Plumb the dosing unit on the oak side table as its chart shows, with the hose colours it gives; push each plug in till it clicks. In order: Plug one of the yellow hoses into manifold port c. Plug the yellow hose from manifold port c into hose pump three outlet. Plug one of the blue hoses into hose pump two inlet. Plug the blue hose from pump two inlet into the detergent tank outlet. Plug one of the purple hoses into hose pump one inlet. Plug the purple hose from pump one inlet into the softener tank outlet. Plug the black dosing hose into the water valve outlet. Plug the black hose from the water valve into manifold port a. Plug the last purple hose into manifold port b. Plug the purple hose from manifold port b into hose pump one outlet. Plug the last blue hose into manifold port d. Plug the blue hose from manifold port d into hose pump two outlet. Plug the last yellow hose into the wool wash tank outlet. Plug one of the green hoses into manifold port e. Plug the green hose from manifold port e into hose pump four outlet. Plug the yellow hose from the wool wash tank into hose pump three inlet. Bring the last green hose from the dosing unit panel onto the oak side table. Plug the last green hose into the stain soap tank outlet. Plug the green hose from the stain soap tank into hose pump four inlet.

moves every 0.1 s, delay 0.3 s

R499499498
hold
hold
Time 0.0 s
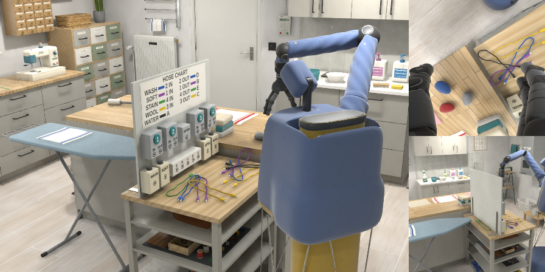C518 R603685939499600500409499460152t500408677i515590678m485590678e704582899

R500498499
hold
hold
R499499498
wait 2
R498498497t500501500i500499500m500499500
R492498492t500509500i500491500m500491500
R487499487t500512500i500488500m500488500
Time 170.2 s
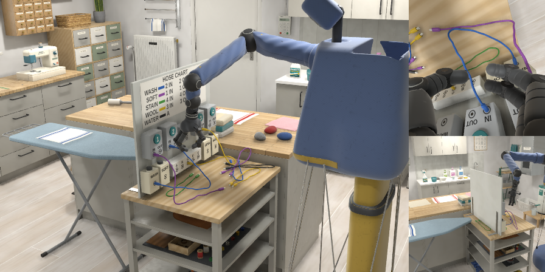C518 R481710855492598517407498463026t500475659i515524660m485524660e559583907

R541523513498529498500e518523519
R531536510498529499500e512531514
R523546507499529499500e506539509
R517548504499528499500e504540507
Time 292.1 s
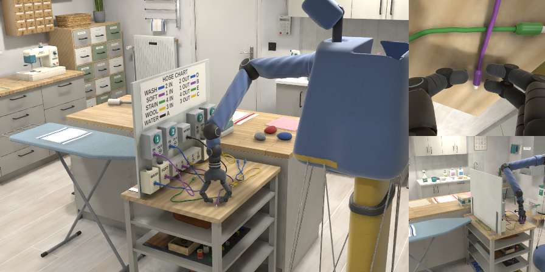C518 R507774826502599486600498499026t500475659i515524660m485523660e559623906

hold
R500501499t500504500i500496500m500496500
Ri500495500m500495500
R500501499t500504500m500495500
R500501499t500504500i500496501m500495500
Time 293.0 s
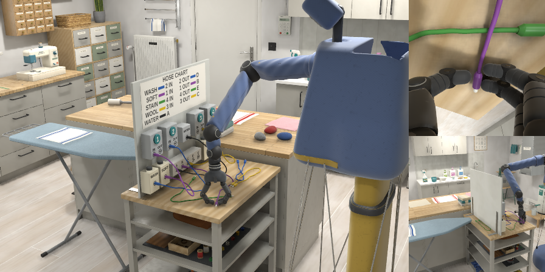C518 R507775826501599486600498498014t500480659i515518659m485516660e559624906

Rt500499500i500497502m500500499
Ri500496501m500501499
R501501499
Ri500496501
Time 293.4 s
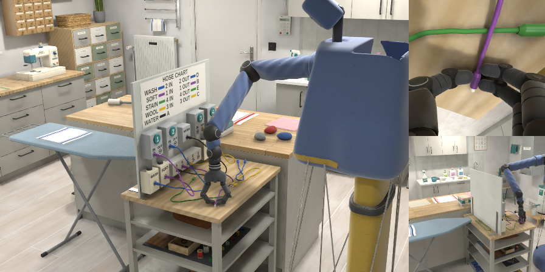C518 R507775826501599486600498499009t500483659i515514659m485513661e559624906

Ri500496501
Ri500496501
Ri500496501
Ri500496501
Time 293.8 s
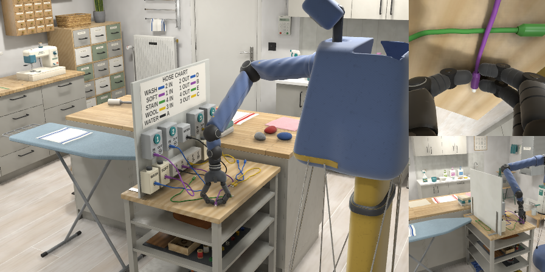C518 R508775826501599486600498498009t500481659i515511659m485514660e559624906

Ri500496501
Ri500496501
Ri500496501
Ri500496500
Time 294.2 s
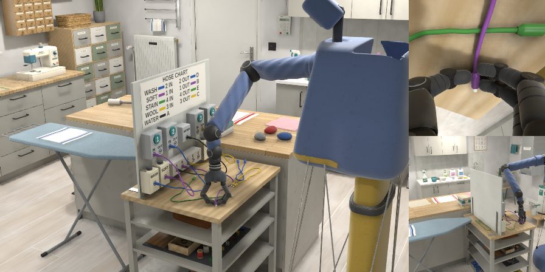C518 R508775826501599486600499498008t500480659i515508659m485514660e559624906

Rt500505498i500499499m500498499
Rt500510495i500495497m500494497
Rt500514493i500492495m500490495
Rt500514492i500490495m500490495
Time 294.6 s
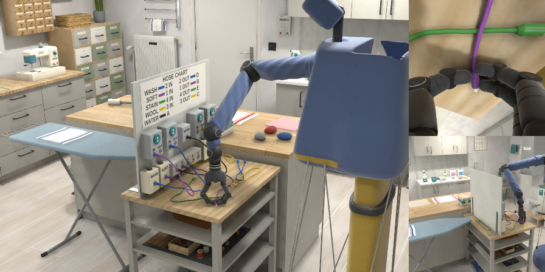C518 R508775826501599486600499498008t500480659i515507659m485514660e559624906

Rt500513493m500490495
Rt500512494
hold
hold
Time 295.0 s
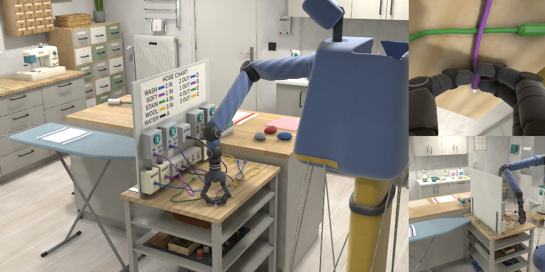C518 R507775826501599486600498498003t500484657i515507659m485513659e559624906

hold
hold
hold
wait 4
R500492499
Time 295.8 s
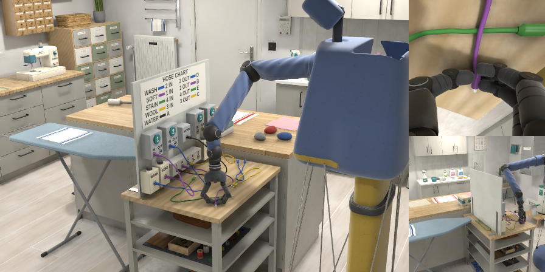C518 R507775826501599486600498498003t500484658i515507659m485513659e559624906

R500481499t500510495i500491496m500491496
R500467499500503500500t500509496m500492497
R499459500499507500500t500507497i500493497m500494497
R496459501497514501500m500493497e518481519
R496464503495521502500e525487523
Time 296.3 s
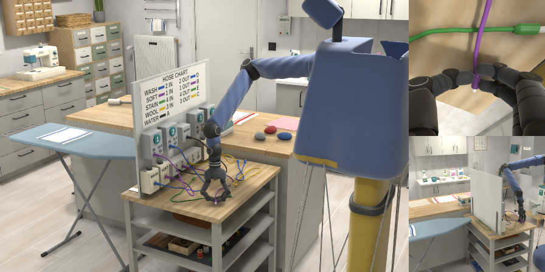C518 R507770826501599486600499498003t500484658i515507660m485513660e560622907

R495466503494524503500t500505497i500494497m500495498
R495467503494524503500t500506497
R495467503494524502500t500505498i500495497
R494467503494525502500t500503499i500496498m500497499
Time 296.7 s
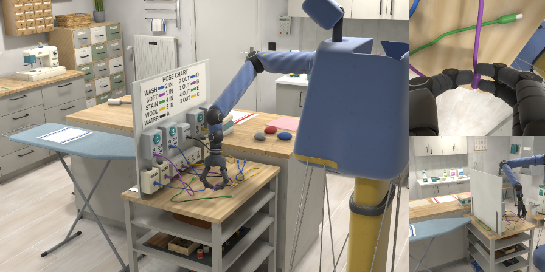C518 R505752828493598481595501470004t500484658i515507661m485513660e570613917

R493468503495525503500e524494516
R493468503495524503500
R490469504496524502500
R487471506496524500500
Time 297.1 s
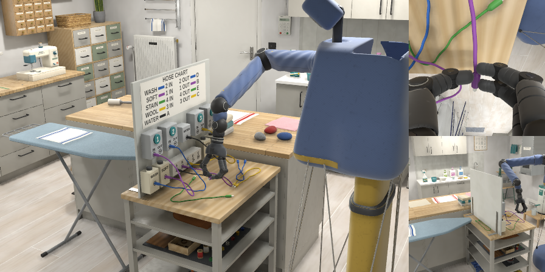C518 R503739829483596477580500441005t500483659i515508662m485513661e578612923

R483473507497525499500
R480474509497525499500e499490499
R477476510498525498500e492488495
R474476511499525497500e487488494
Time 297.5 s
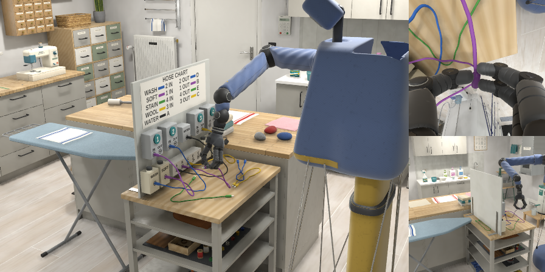C518 R497725832472594480550497413005t500483659i515509662m485513661e585607927

R473478511499524496500e483488491
R472478512499524496500e482487489
R472478513499525496500
R471478512499525496500
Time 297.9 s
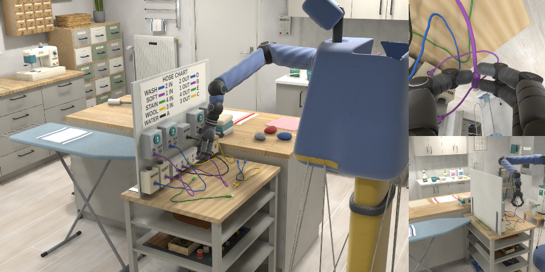C518 R486716838470594488515492401005t500483659i515509662m485513661e580602925

R470480513499525496500
R468484513499524495500e476492482
R463497515497520495500e478500483
R460512516496515496500e479513484
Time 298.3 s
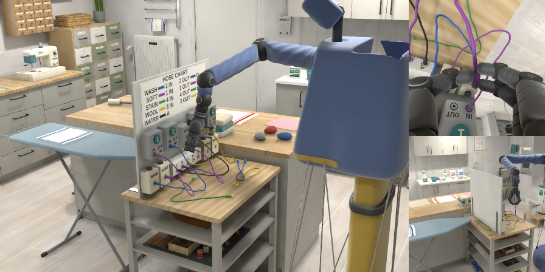C518 R473707844472596496477490403005t500483659i515509662m485513661e572597919

R464521516497509497500e481519486
R470520515498504499500e486515488
R478519512
R483511509
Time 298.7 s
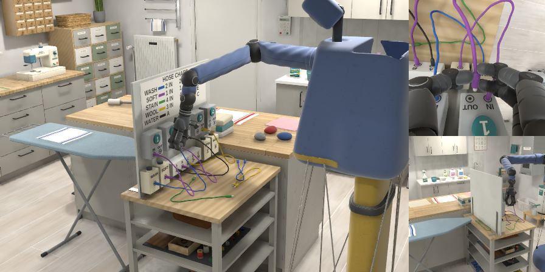C518 R457710851478598497455487412005t500483659i515509662m485513661e563600912

R492507504
R498502500
hold
hold
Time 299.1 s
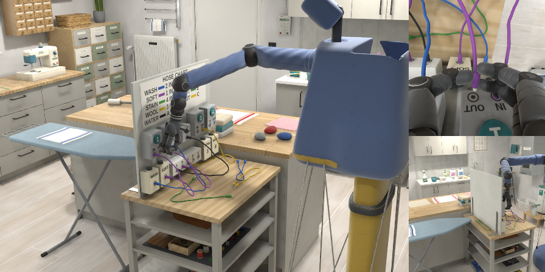C518 R450717856479598496454486413005t500483659i515509662m485513661e560603909

hold
hold
R496499501501503501500
R491499503502505502500
R490498504502504502500
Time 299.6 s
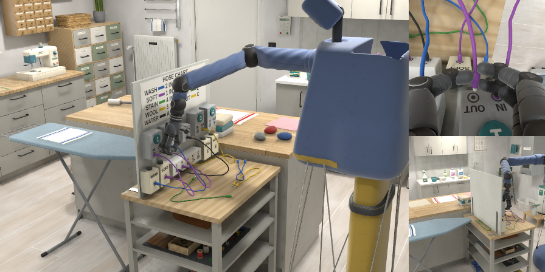C518 R449717856478597496454486412005t500483659i515509662m485513661e560604909

R492498503
R494498502
R495499502
R496498501
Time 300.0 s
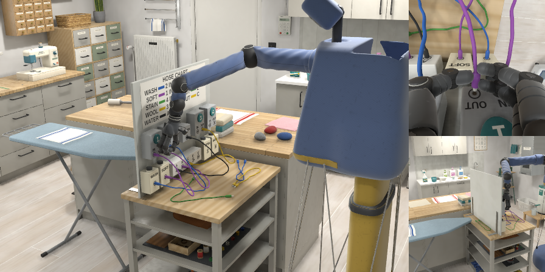C518 R446717858476597499450487415005t500483659i515509662m485513661e558605907

R497498501
hold
R498499500t500505498i500493496m500496498
R498499500
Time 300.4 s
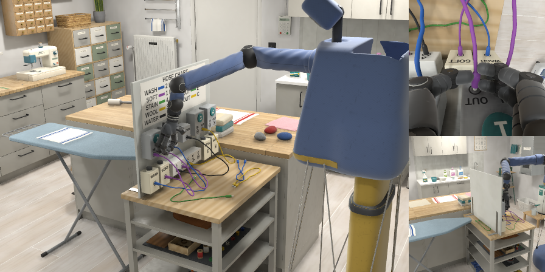C518 R444717859476597499450487415005t500483659i515509662m485513661e558605907

Rt500506497m500495498
hold
R499498500t500507496i500492495m500494497
R498498500
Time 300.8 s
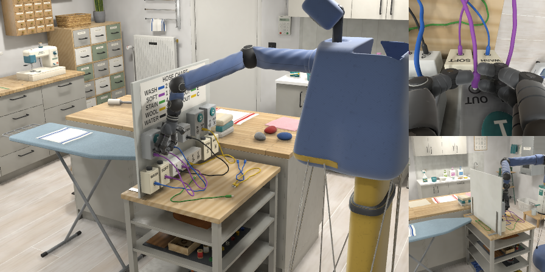C518 R444717859476597499450487415005t500483659i515509662m485513660e557605907

R498499501
R498499501t500508496i500491494
hold
Rt500509496i500490494m500493496
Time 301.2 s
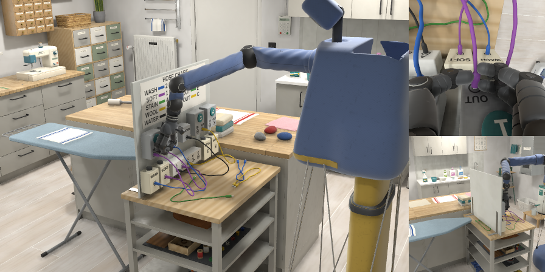C518 R443717859476597499450487415005t500483658i515509662m485513660e557605906

hold
Rt500510495i500489494m500492496
R497498501m500491496
R496498502t500511494i500489493
R494498503i500488493m500491495
R492499504t500512494m500490495
